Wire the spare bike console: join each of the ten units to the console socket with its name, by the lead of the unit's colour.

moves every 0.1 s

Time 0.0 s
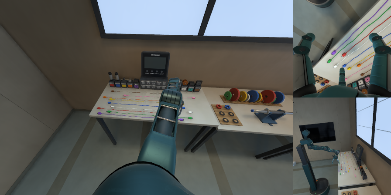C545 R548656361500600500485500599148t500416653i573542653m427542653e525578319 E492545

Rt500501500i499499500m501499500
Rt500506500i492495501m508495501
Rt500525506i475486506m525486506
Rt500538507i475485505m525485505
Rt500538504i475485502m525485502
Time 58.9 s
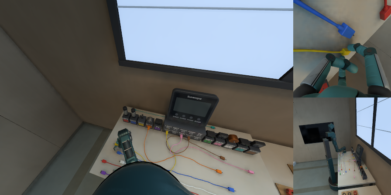C545 R441709319440579512422439515037t500530607i522513652m478513653e490649254 E492545

hold
Ri487493499m513493499
Ri479488488m521488488
Ri479488488m521488488
Ri479488486m521488486
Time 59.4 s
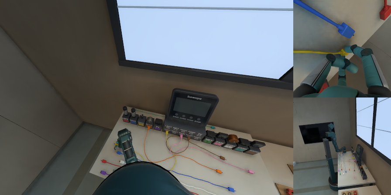C545 R441709319440579512422439515025t500530606i514508649m485509650e490649254 E492545

Ri480488486m520488486
hold
hold
hold
hold
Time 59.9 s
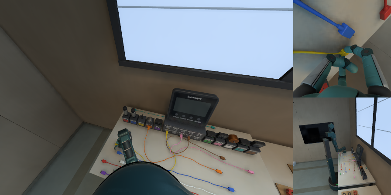C545 R441709319440579512422439515025t500530606i514508649m485508650e490649254 E492545

R500485500500504500500
R501471499500509500500
R504471499501514500500
R508478501501517500500
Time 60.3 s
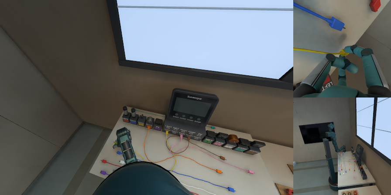C545 R442700319442579520425439524025t500530607i514508649m485508650e491650252 E492545

R512485504500518500500
R516490506500518500500
R518493507500519501500
R518495508501519501500
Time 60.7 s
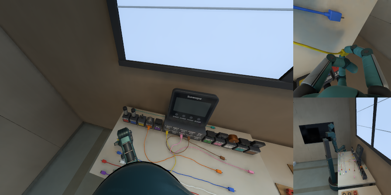C545 R449695321449579535435438544025t500530606i514508649m485508650e492650249 E492545

R518497508501518500500
R519498508501518500500
R519499508500518500500
R518499508500519500500
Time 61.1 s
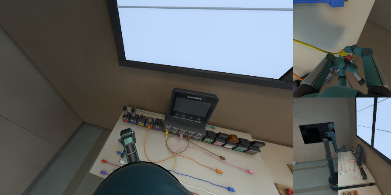C545 R457694325461578549449437559025t500530607i514508649m485508650e494651247 E492545

R518499508501519500500
R518500508501518500500
R518502509501518500500
R518503509500519500500
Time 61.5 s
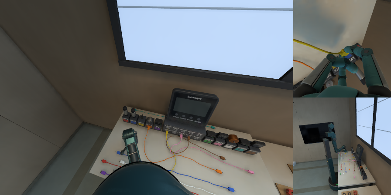C545 R465694329475577558467437570025t500530606i514508649m485508650e494651246 E492545

R517503509500519499500
R517504509501518499500
R517505509501518500500
R517505510501519500500
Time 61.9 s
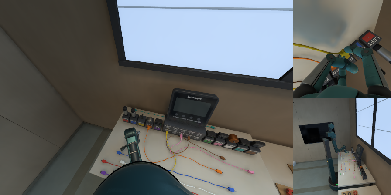C545 R473696333493577563488436576025t500530607i514508649m485508650e494651248 E492545

R515506512501519500500
R513507514500518500500
R510508517500518500500
R507509519501518500500
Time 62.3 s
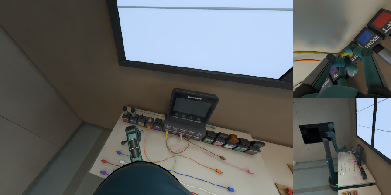C545 R480699340511577563509436576025t500530606i514508649m485508650e493650253 E492545

R506510521501514500500
R505509522500510500500
R503505514
R501502505
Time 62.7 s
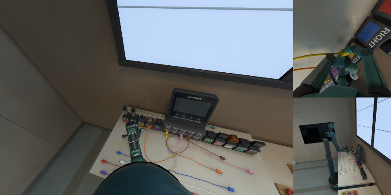C545 R482703347521576561521435573025t500530607i514508649m485508650e491648261 E492545

hold
hold
R501500504501500502500
R502500509502500503500
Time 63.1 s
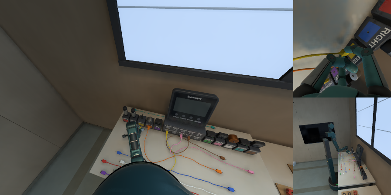C545 R482703348520576562522435573025t500530606i514508649m485508650e491648262 E492545

R504500514
R504501517
R504501516501500504500
R504499514502500506500
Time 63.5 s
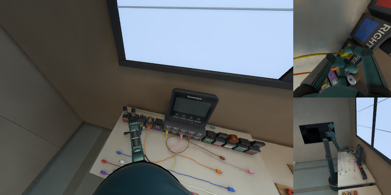C545 R484703354517576562524435572025t500530607i514508649m486508649e492647266 E492545

R503499512501500501500
R503499512500500495500
R502500512499500492500
R502500512499500492500
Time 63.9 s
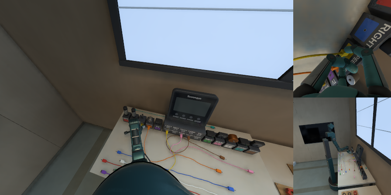C545 R484703355520576561521435573025t500530606i514508648m486508649e491646269 E492545

R503499512501500498500
R503500510502500505500
R503499509503501509500
R503499509503501508500
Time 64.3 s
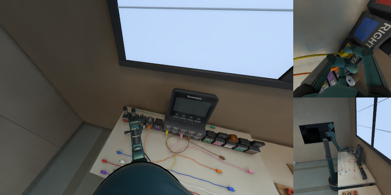C545 R484703356517576562524436573025t500529607i513508648m485508649e492646269 E492545

R502499510501500502500
R502499510500500495500
R502500510499500491500
R502499510499500492500
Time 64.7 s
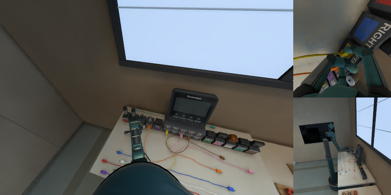C545 R484703356520576562521435573025t500530606i513508648m485508649e491646270 E492545

R501499507500500498500
R501499504502501505500
R501499503
hold
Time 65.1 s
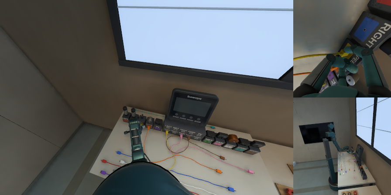C545 R484703355519576562523435573025t500530607i514508648m485508649e491646268 E492545

R501499504501500500500
hold
Ri497498497m503498497
Ri510506498m490506498
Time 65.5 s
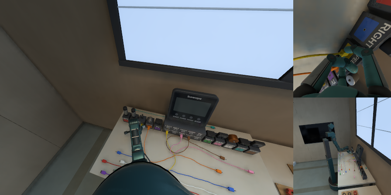C545 R484703355519576562523435573025t500530606i514508648m485509649e491646268 E492545

hold
Ri510506497m490506497
Ri507504502m493504502
Ri502501505m499500504
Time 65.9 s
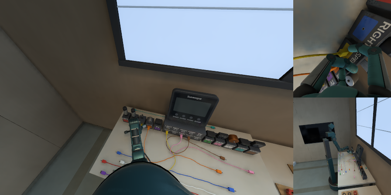C545 R484703356519576562523435572041t500530606i524514646m475515646e491646267 E492545

Ri495497504m504498504
Ri490494502m504498503
Ri490494502
Ri499499503
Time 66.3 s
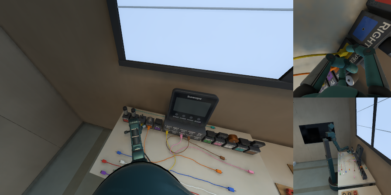C545 R484703356519576563523435572034t500530606i517510650m477513651e491646268 E492545

Ri504502502m501499501
Ri507504501m501499502
Ri505503500m502499503
R499499497i507504500m501500501
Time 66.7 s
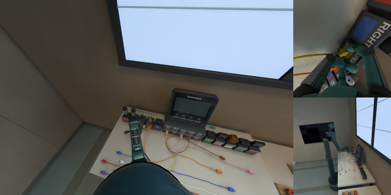C545 R484703356519576563523435572036t500530606i521512652m478513653e491646268 E492545

R496492485500498500500i507504500
R493485471500495500500i503502500m499500498
R492481464500490500500i498499500m499500499
R492481464499485500500i496498500
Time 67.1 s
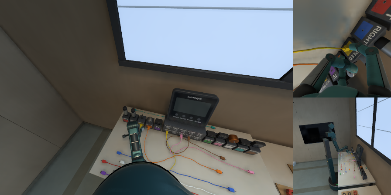C545 R482697345514576564517435574039t500530607i526515652m478512652e492649257 E492545

R491484467499483500500
R488487469499482500500
R483491471499482499500
R479494473500482499500
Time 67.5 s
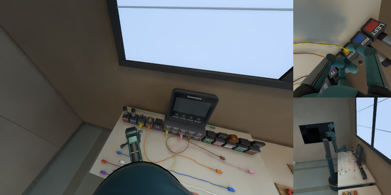C545 R475691331497577564497436576037t500530606i522513652m478513652e495651246 E492545

R477497474500482500500
R475499475499483500500
R474500476499483500500
R474500477500482500500
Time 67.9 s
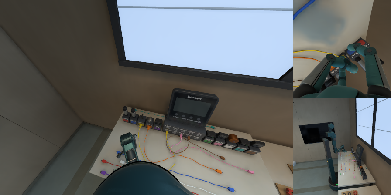C545 R464691320481577561477436573037t500529607i522513652m478513652e497651240 E492545

R474500478500482500500
R474501478500482500500
R473501477500482500500
R473500477500482500500
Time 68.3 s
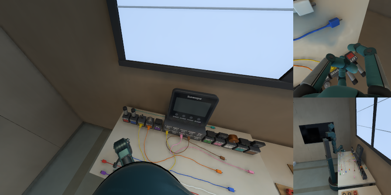C545 R453691310466577554458436564037t500530606i522513652m478513652e499651236 E492545

R473501478499482500500
R474503478499482500500
R474505479499482500500
R474506479498482499500
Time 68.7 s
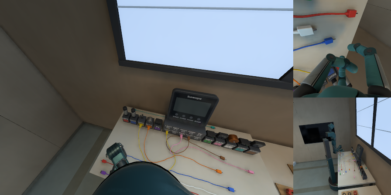C545 R441692300453578542442437551037t500529607i522513652m478513652e499651236 E492545

R473506479499482499500
R473508479499483500500
R475508480499484500500
R478507482499487500500
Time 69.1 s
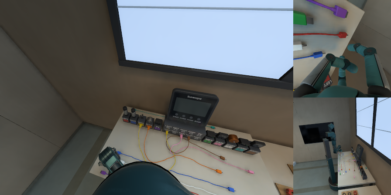C545 R429695291445579528430438535037t500530606i522513652m478513652e498651238 E492545

R487504489500492500500
hold
R500500500
hold
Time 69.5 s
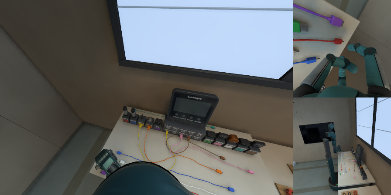C545 R425696288443579524427438530037t500530606i522513652m478513652e497651239 E492545

R500502501
R499511502499496500500
R498521502499492500500
R498524502500492500500
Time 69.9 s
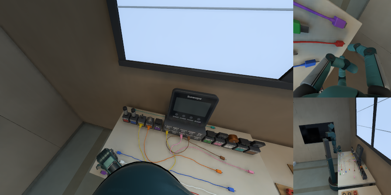C545 R425701288442579520426439527037t500530606i522513652m478513652e496651239 E492545

R498521502500493500500
R499517501
R500513500
hold
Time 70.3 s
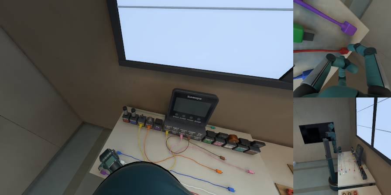C545 R424709288441579516424439522037t500530606i522513652m478513652e495651240 E492545

R500502500
R500500500
hold
Ri491495500m510494500
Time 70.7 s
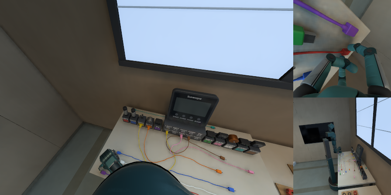C545 R424709288441579517424439522037t500529607i522513652m478512652e496651240 E492545

Ri482490493m519489491
Ri479488488m521488488
Ri479488487m521488486
Ri479488486m520488486
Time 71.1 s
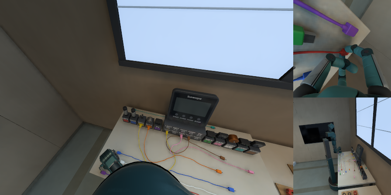C545 R424709288441579517424439522025t500530606i515509650m487508650e496651240 E492545

hold
hold
hold
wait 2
R500483501500504500500
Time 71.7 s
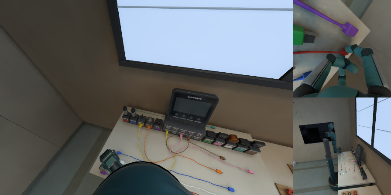C545 R424709288441579517424439522025t500530606i515509650m487508650e495651240 E492545

R501468503500509500500
R503468509501513500500
R506477517501517500500
R508485524500519500500
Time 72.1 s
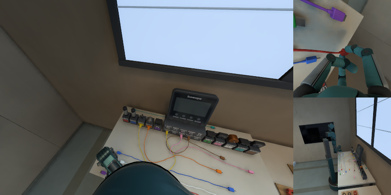C545 R426697293445579528430438535025t500529607i515509650m487508650e495651241 E492545

R509492527500519500500
R509496529500518500500
R509497529501518500500
R509497528501519500500
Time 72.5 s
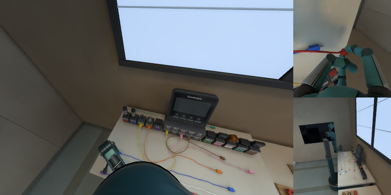C545 R430695305455579542442438553025t500530606i515509650m487508650e492651244 E492545

R509498528501519500500
R509499529500519500500
R509500529500519500500
R508501529501519500500
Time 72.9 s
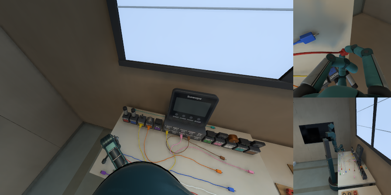C545 R435694318468578553459438567025t500529607i515509650m487508650e488650250 E492545

R508501529501519500500
R509502530501518500500
R509503530501518500500
R508504529500519500500
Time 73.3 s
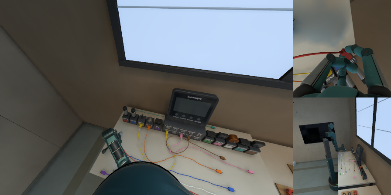C545 R439695331484578561479437575025t500530606i515509650m487508650e483648257 E492545

R507505529500519500500
R508506530501519500500
R508507530501519500500
R507509529500518500500
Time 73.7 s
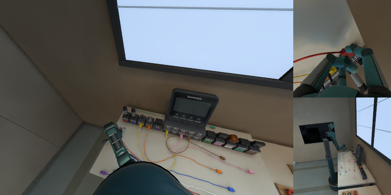C545 R443698344503577563502437577025t500529607i515509650m487508650e478644266 E492545

R506510529500517500500
R506511528501514500500
R506510525501509500500
R504506515500504501500
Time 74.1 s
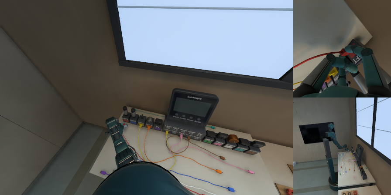C545 R446702356516577562517436575025t500530606i515509650m487508650e474638277 E492545

hold
hold
hold
hold
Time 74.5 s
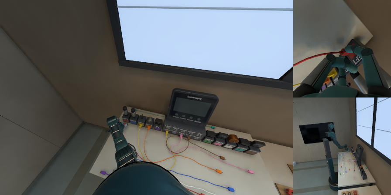C545 R446703358516577562519436575025t500529607i515509650m487508650e473637279 E492545

hold
R501501505501499499500
R502501511
R503500515501500500500
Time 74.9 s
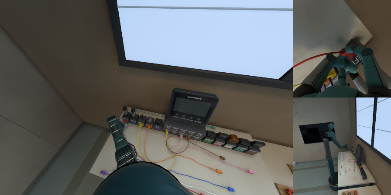C545 R447703360516577562517436575025t500530606i515509650m487508650e473636280 E492545

R504499517501500501500
R504500515501500504500
R504499516502500506500
R503500514501500502500
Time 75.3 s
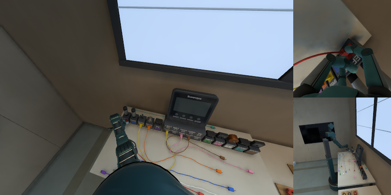C545 R448703365512577563520436574024t500529607i515508650m487508649e474635285 E492545

R502500513500500496500
R502500513499500492500
R502500514499500492500
R503500514501500498500
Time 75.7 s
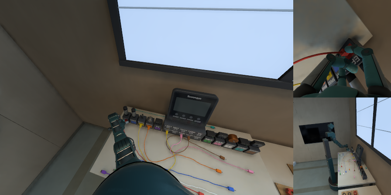C545 R448704366519577561514436576025t500530606i515508649m487508649e471631289 E492545

R504499513503500505500
R504500514503500509500
R503500514503500509500
R502501511501500502500
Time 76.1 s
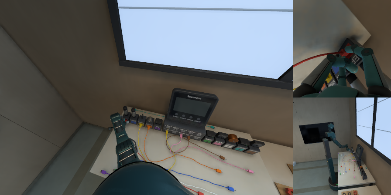C545 R448703366512576563520436574025t500530607i515509649m487508649e474634286 E492545

R502500511499500495500
R502500511498501492500
R501500511499501492500
R501500508501500498500
